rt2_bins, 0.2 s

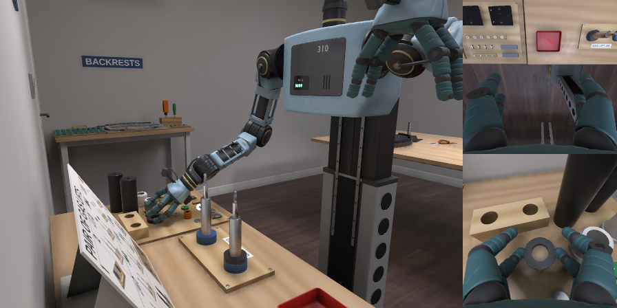R 504 -285 29, 77 -20 -60, -25 -97 0, 65, tips 19 -41 131, 19 40 131, -19 32 131, -19 -32 132. L 321 371 412, 0 0 -100, 0 -100 0, 112, tips 19 66 131, 19 -66 131, -19 -66 131, -19 66 131. Base. Camera 758 632 416, -50 -84 -21, -86 51 0

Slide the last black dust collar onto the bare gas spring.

0 126 134 143 128 128 131 106 128 128 128 128 128 128 128 128 128 128 128 128 128 128 128 128 128 128 0 128 128 128 128 128 128 128 128 128 128 128 128 128 128 128
